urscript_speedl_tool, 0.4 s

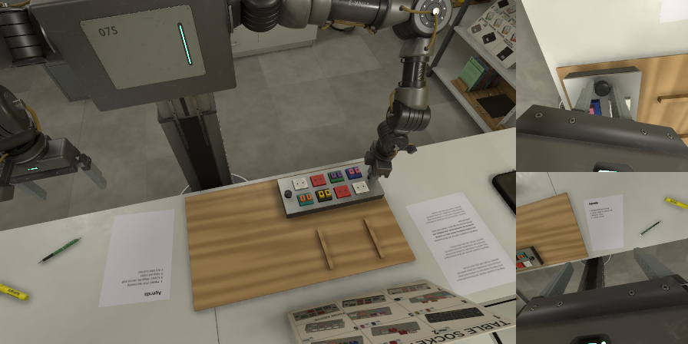R -402 506 303, 0 100 0, -98 0 -20, 110. L 349 872 545, 0 100 0, -13 0 -99, 31. Base. Camera 935, -4 84 55, 100 4 0

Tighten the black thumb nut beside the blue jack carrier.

speedl(in_tool([0.000, 0.000, 0.000, 0.00, 0.00, 0.00]), a=5) # right
rq_move(0) # right
speedl(in_tool([0.001, -0.001, 0.001, -0.01, 0.00, -2.20]), a=5) # left
rq_move(184) # left
set_base([0.000, 0.000, 0.000])
